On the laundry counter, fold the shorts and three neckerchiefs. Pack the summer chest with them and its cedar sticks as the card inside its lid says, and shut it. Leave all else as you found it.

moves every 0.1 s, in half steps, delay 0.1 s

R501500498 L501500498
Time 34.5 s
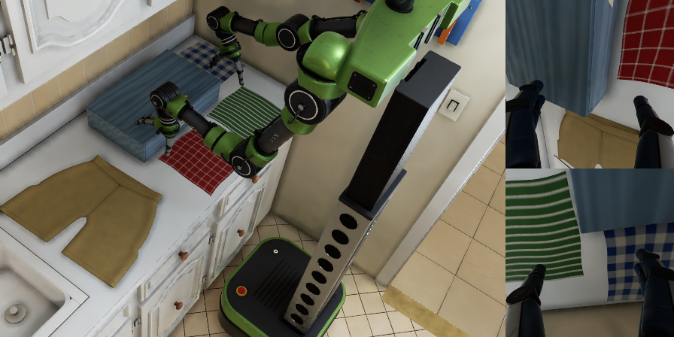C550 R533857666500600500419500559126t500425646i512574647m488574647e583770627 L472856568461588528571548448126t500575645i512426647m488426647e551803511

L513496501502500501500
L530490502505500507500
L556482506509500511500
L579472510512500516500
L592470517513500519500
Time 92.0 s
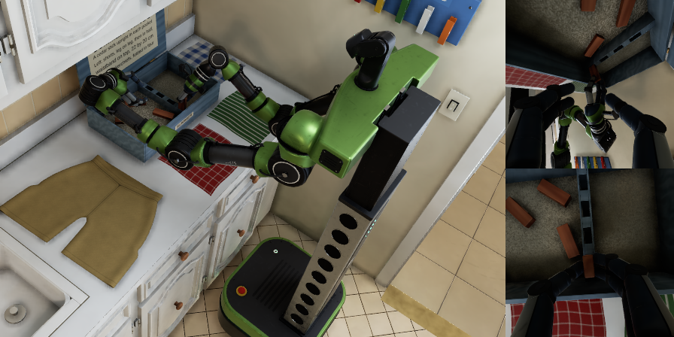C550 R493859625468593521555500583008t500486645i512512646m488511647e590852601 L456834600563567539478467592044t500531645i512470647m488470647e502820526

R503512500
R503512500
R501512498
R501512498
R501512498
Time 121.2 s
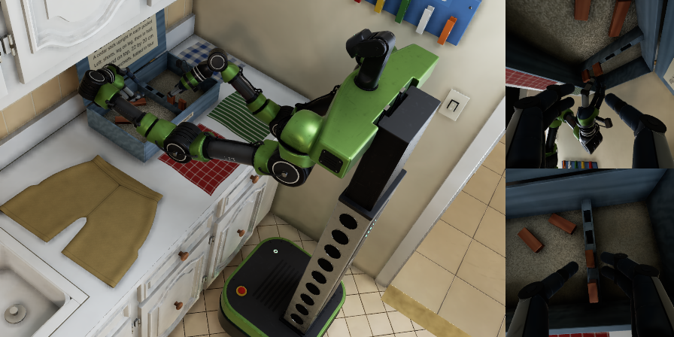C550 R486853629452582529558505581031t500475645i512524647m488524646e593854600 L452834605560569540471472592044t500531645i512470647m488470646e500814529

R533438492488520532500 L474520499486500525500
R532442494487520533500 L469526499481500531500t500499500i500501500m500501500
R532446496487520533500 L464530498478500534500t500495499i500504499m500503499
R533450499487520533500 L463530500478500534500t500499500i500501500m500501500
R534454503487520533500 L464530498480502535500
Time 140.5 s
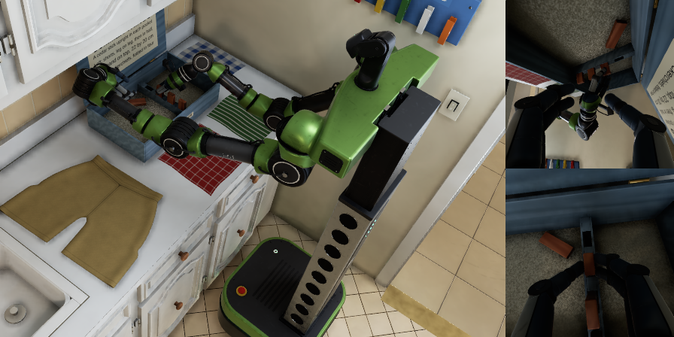C550 R471864640451580535557499582010t500486645i512514647m488514647e584847604 L445833604559569543457481588043t500531645i512470647m488470646e498809528

hold
Rt500498500m500502500
Ri500502500m500502500
Rt500498500
Rt500494500i500506500m500505500
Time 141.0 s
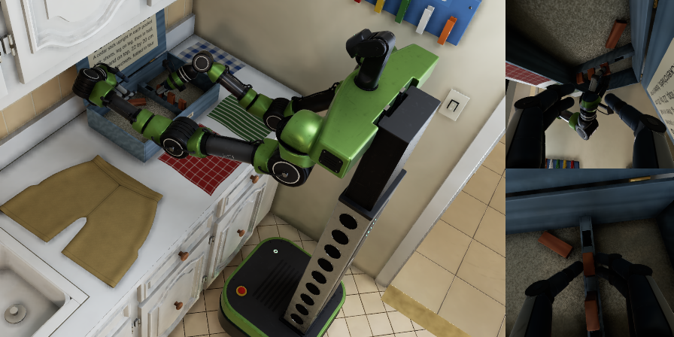C550 R471865640451580535557499582016t500483645i512516646m488517646e584847604 L445833604559569543457481588043t500531645i512470647m488470646e498809528

Rm500505500
hold
hold
R507490495t500498500i500502500m500502500
R515474489
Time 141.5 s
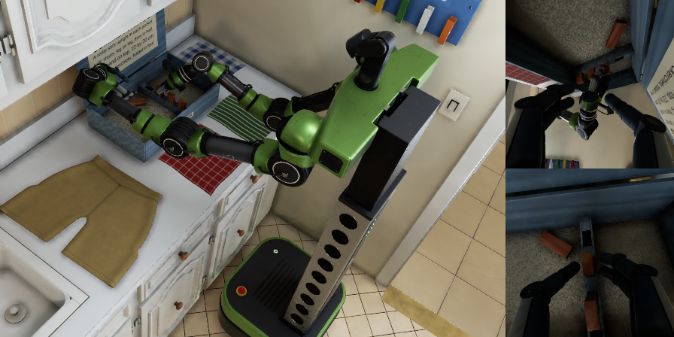C550 R471865640452580535557499582027t500477645i512522646m488522646e584847604 L445833604559569543457481588043t500531645i512470647m488470646e498809528

R523454486497498500500t500498500i500502500m500502500
R526438486489494501500
R528428492480488501500 L503502505497500503500
R526428501472482502500 L507506517493500508500
R526432512469480502500 L512510535487502515500
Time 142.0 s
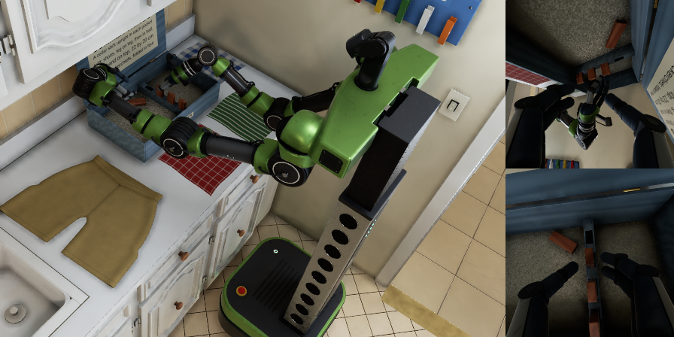C550 R475853637450582526554506584031t500475645i512524646m488524647e584845607 L445833605558569543458481589043t500531645i512470647m488470646e498808529

R528434522466478502500 L516516551480504523500
R533438529465478504500 L520522562478504528500i500501500m500501500
R536442537463476502500 L520528565475502531500
R540450543463476502500 L517530563477502533500t500498500i500502500
R540454548463478502500 L515532561475500534500t500495499i500505499m500504499
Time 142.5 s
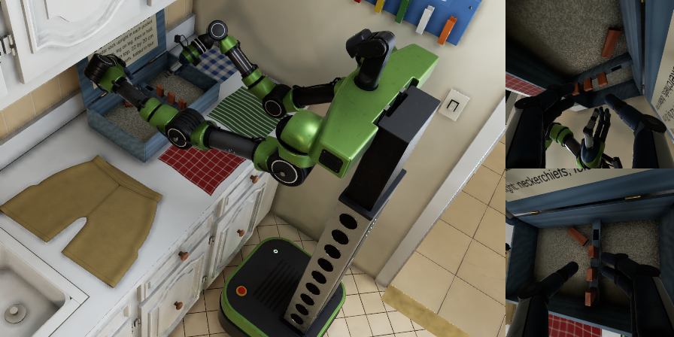C550 R481839642446584496539529587031t500475645i512524646m488524647e583837620 L448838616545584530462488592043t500531645i512471647m488471646e502806540

R545462555465478504500 L512534559477500536500t500498500i500502500m500501500
R548468561466478502500 L511534555478500537500t500501500i500499500
R546478559469480502500 L509534550480500535500t500502501i500498500
R540486551475484502500 L507532549481500537500i500499500
R528494535482488503500 L507540543482498535500t500500501m500501500
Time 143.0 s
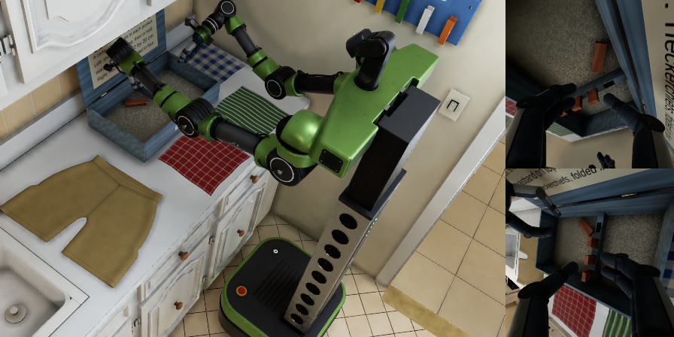C550 R491832654448578466524552582031t500475645i512524646m488524647e585828634 L449846629521597514465494593040t500529645i512472647m488472646e510804550

R515498519 L509554535482500532500t500499500
L511572523483500528500t500497499i500502500
L514582515485500524500t500499500i500501500
L513578506487500521500
L511564502490500515500
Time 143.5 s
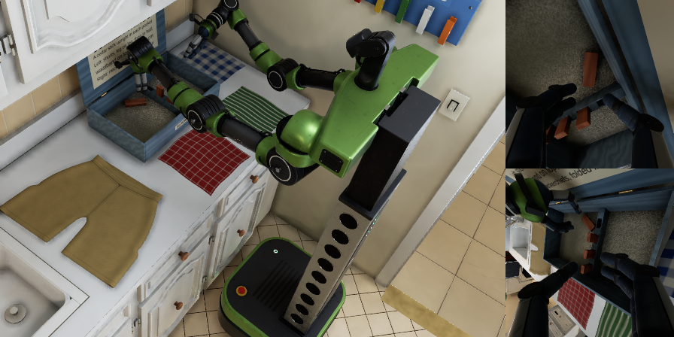C550 R493831657448575459520557580031t500475645i512524646m488524647e585825637 L450860635500600501466499594038t500528645i512473646m488473646e517808556

L510544501494500510500
L506522500
hold
L503502497
hold
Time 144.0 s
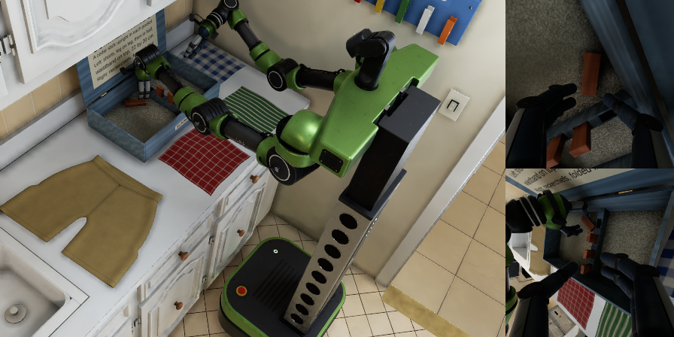C550 R493831657448575459520557580031t500475645i512524646m488524647e585825637 L451867635494600497466501594038t500528646i512473646m488473646e519811556

hold
hold
hold
R500500497 L501500496
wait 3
L503508497
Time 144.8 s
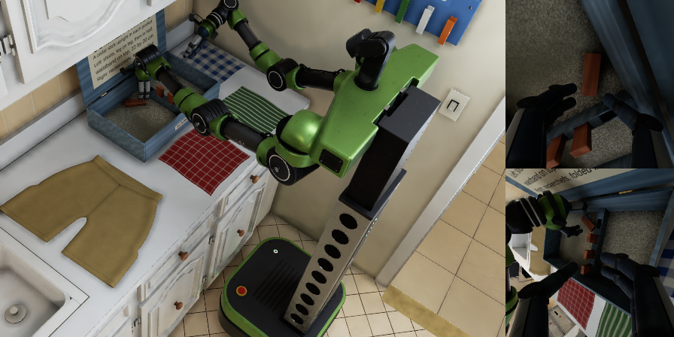C550 R493831657448575459520557580031t500475645i512524646m488524647e585825637 L451867635494600497466501594038t500528646i512473646m488473646e519811556

L503518497
L503530497
L501538498
L501536498
L503530497
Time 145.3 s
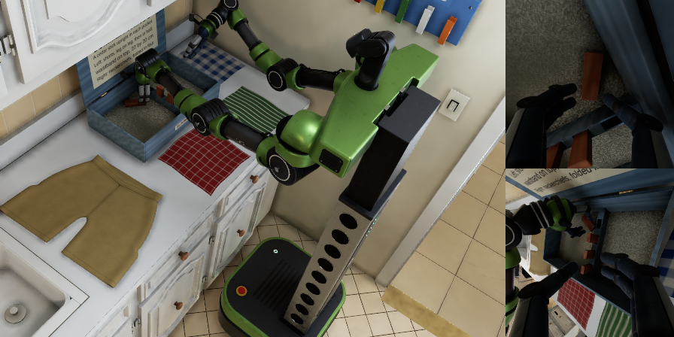C550 R493831657448575459520557580031t500475645i512524646m488524647e585825637 L451873635494600497466501594038t500528646i512473646m488473646e519811556

hold
L503508497
hold
hold
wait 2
L500504497
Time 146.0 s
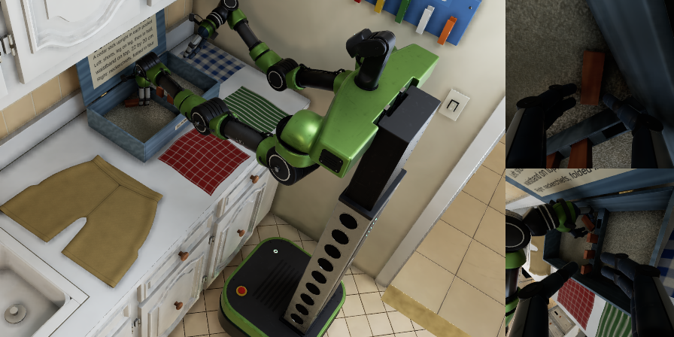C550 R493831657448575459520557580031t500475645i512524646m488524647e585825637 L451875635494600497466501594038t500528646i512473646m488473646e519811556

L500508497
L503508497
L503508497
L503508497
L503508497
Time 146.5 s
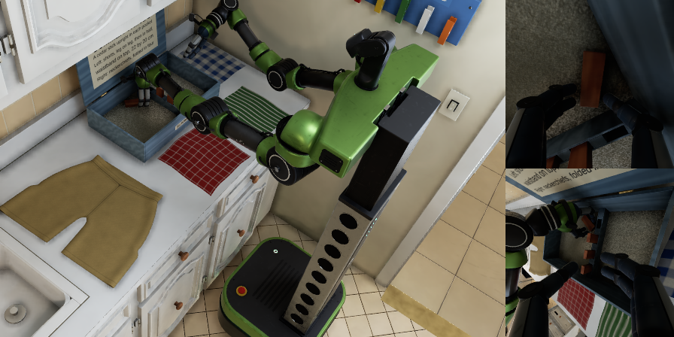C550 R493831657448575459520557580031t500475645i512524646m488524647e585825637 L451877635494600497466501594038t500528646i512473646m488473646e518809557

L503508497
L501506498
L501504498
hold
hold
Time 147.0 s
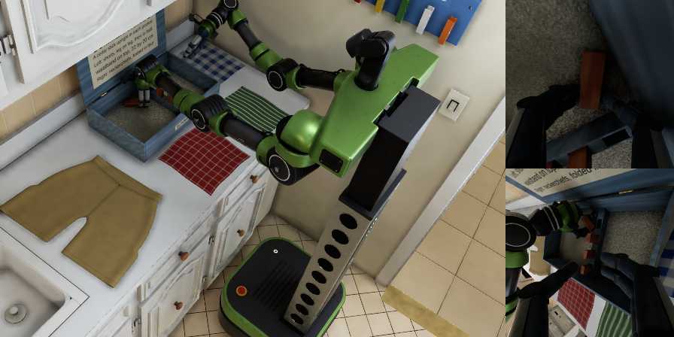C550 R493831657448575459520557580031t500475645i512524646m488524647e585825637 L451878635494600497466501594038t500528646i512473646m488473646e518808557

hold
Lt500495500i500504500m500503500
Li500505500m500504500
Lm500504500
Lt500497499i500501500m500501500
Lt500494498i500504499m500504499
Lt500489496i500507498m500507498
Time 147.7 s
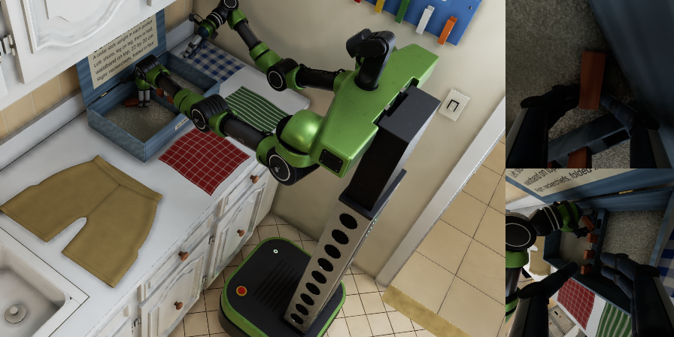C550 R493831657448575459520557580031t500475645i512524646m488524647e585825637 L451878635494600497466501594029t500523645i512477646m488477646e518808557

Lt500487496i500510497m500510498
Lm500509498
Li500510497
Lt500490497
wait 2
L500482494502498501500
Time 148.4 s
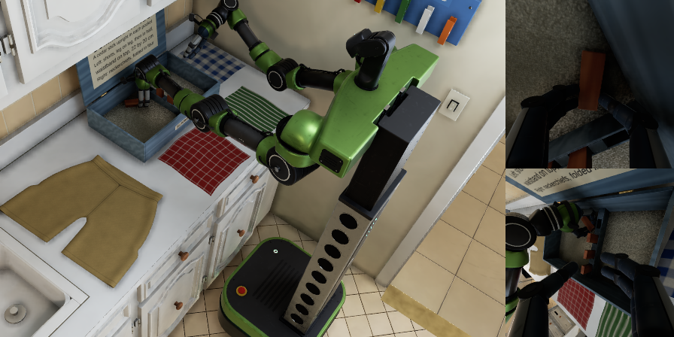C550 R493831657448575459520557580031t500475645i512524646m488524647e585825637 L451878635494600497466501594025t500520644i512478646m488478646e518808557

L499462489503496503500
L506434478502500501500
L515414468497506497500
L527404466491518492500
L536406468488528489500
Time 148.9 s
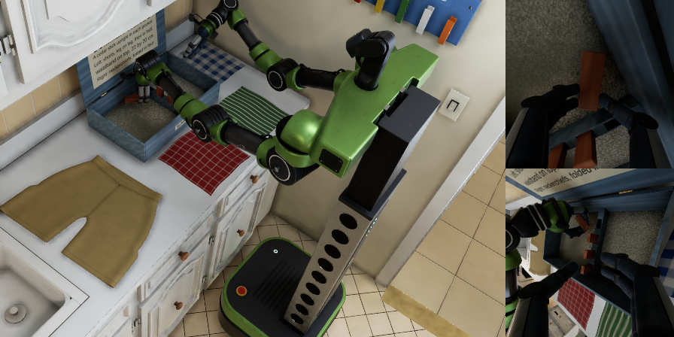C550 R493831657448575459520557580031t500475645i512524646m488524647e585825637 L452866632494600497467500594025t500520644i512478646m488478646e520818553

L539418473486536488500
L540430479489542488500
L536446483492544491500
L532460488497546492500
L526476491501546496500
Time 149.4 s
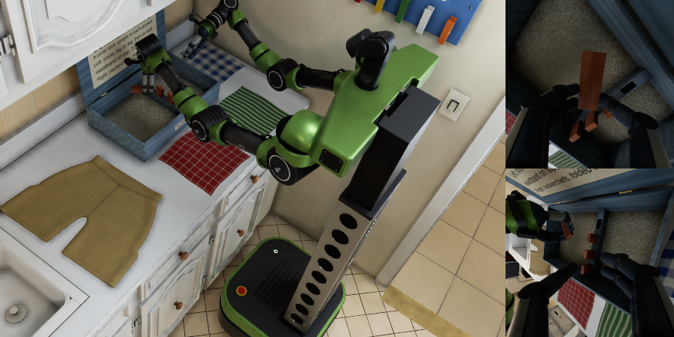C550 R493831657448575459520557580031t500475645i512524646m488524647e585825637 L460850627499600491495509599025t500520644i512478646m488478646e519816554

L522484493504546495500
L520492496507546498500
L518496497508544497500
L517502499511544499500
L516502500513544501500
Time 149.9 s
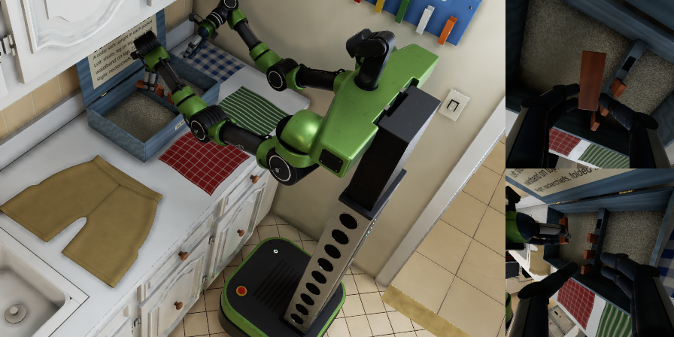C550 R493831657448575459520557580031t500475645i512524646m488524647e585825637 L465847626498600495529505595025t500520644i512478646m488478646e518816552

L514504502516544500500
L514504505516542500500
L513506506518540500500
L515508508520540502500
L515508508521540503500
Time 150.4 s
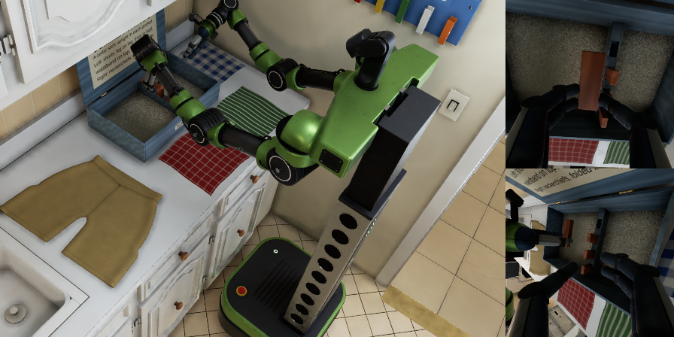C550 R493831657448575459520557580031t500475645i512524646m488524647e585825637 L467848628498600508558495581025t500520644i512478646m488478646e518818550

L516508509524538503500
L515508510526538504500
L515508510527536502500
L516506512529534504500
L516506512530534502500
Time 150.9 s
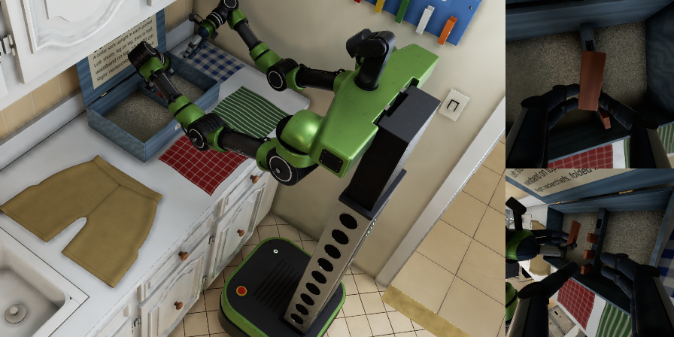C550 R493831657448575459520557580031t500475645i512524646m488524647e585825637 L470850631500596527579484559025t500520644i512478646m488478646e517822548

L518504513531532504500m500510497
L518502513534530503500
L519502511536528505500
L519502511536528505500
L518500510539526505500
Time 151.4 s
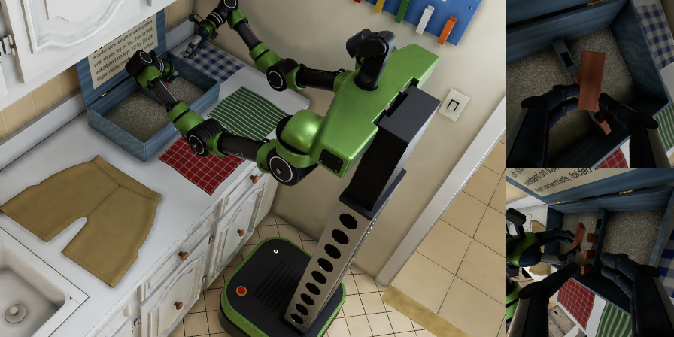C550 R493831657448575459520557580031t500475645i512524646m488524647e585825637 L474850634506587549591475533025t500520644i512478646m488478646e518826544

R500502497 L518498510539524505500
R493500496 L518496510539522505500
R484500494 L516492509541520504500
R471498491 L516492506541518504500
R461498487498500499500 L516492503541516504500
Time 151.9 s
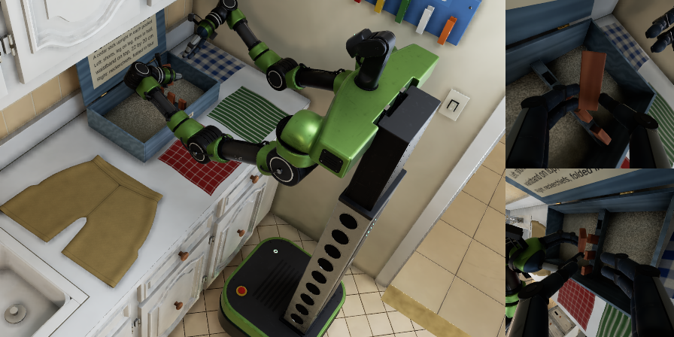C550 R491831657448575459520557580031t500475645i512524646m488524647e583823636 L478849638514569571596472509025t500520644i512478646m488478646e519831541

R455496485 L511490502536512505500
R455496485 L510494501527510502500
R461498487 L506494500517506502500
R471498488
R484498491
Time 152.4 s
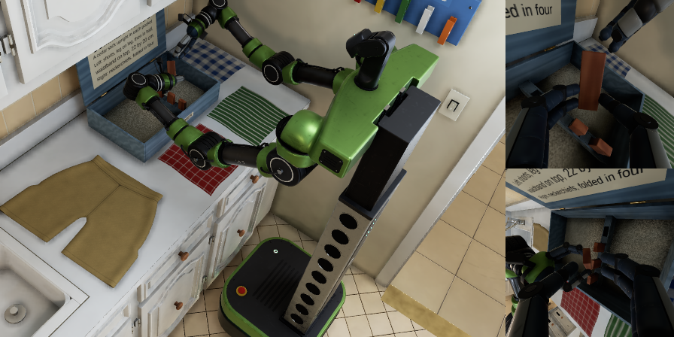C550 R482831654449575459521557579031t500475645i512524646m488524647e578816636 L480847638518552583597474495025t500520644i512478646m488478646e519833539

R494500495
hold
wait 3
R501504496502500501500
R501510493
R499520486t500504499i500497499m500497499
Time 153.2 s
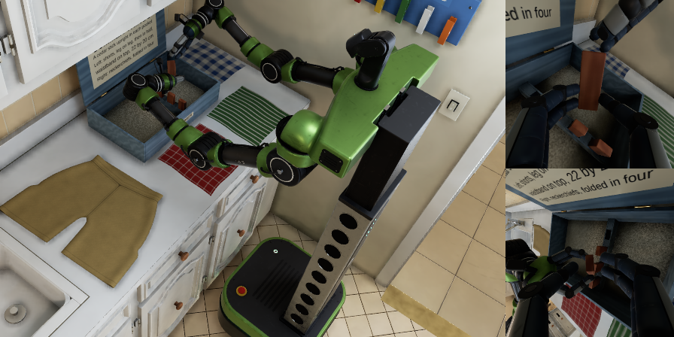C550 R480831653449575459521557579031t500475645i512524646m488524647e577816635 L480847638518552583597474495025t500520644i512478646m488478646e519833539

R499526483499500502500t500502500i500498500m500499500
R499528480t500504499i500497499m500497499
R499526480499502504500t500500501i500500501m500500501
R499524483t500503500i500498500m500498500
R499520486t500498501i500501501m500501501
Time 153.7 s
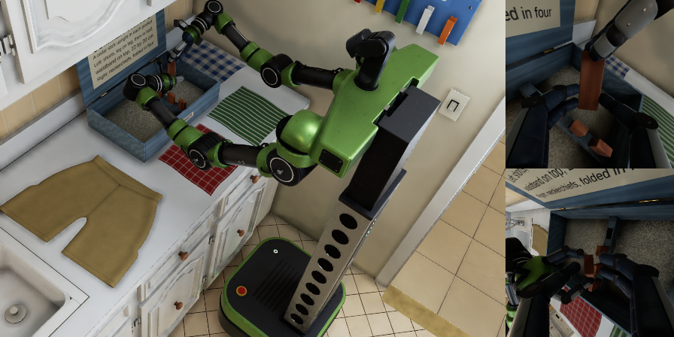C550 R479836650447574459520558579026t500478645i512522646m488522646e578821633 L480847638518552583597474495025t500520644i512478646m488478646e519833539

Rt500499500
R501506496i500501500m500501500
hold
Rt500504500i500495500m500494500
Rm500495500
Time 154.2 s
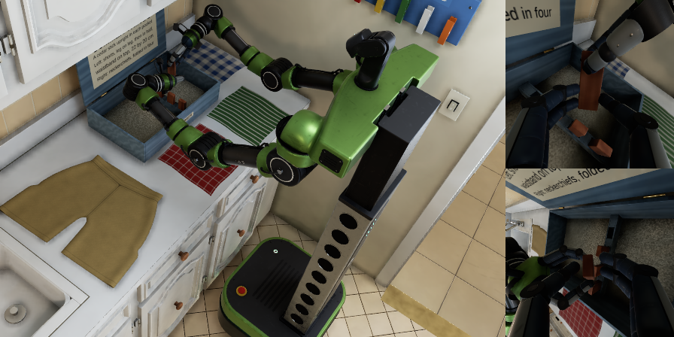C550 R479838649447574459520558579027t500477645i512522646m488522647e579822632 L480847638518552583597474495025t500520644i512478646m488478646e519833539

Rt500504500m500495500
Rt500504500i500495500m500495500
Rt500504500i500495500m500495500
Rt500504500i500495500m500495500
Rt500504500i500495500m500495500
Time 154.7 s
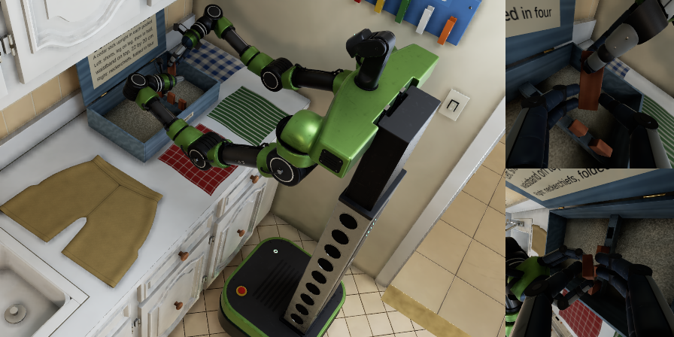C550 R479838649447574459520558579014t500483645i512515647m488514647e579822632 L480847638518552583597474495025t500520644i512478646m488478646e519833539

Rt500499500i500495500m500495500
Rt500501500i500499500m500499500 Lt500491498
Rt500507498i500496498m500496498
R503500497t500514494i500493496m500493496
Rt500516493i500489495m500489495
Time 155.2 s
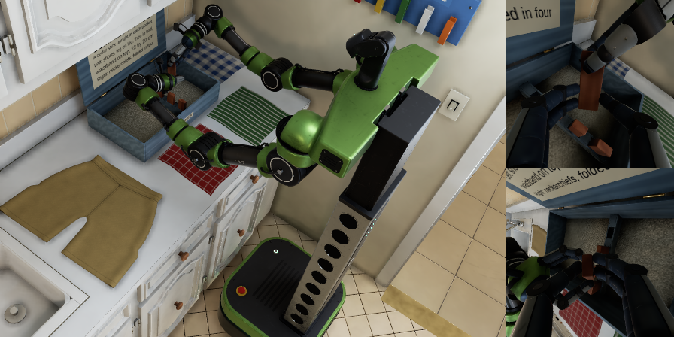C550 R479838649447574459520558579010t500485646i512512647m488512647e579822632 L480847638518552583597474495025t500521645i512479646m488478646e519833539

Rm500488495
Ri500488495
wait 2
Lt500494498i500504499m500504499
Lt500499500i500500501m500501500
Lt500502500i500498500m500498500
Lt500503500i500497500m500497500
Lt500504500i500496500m500496500
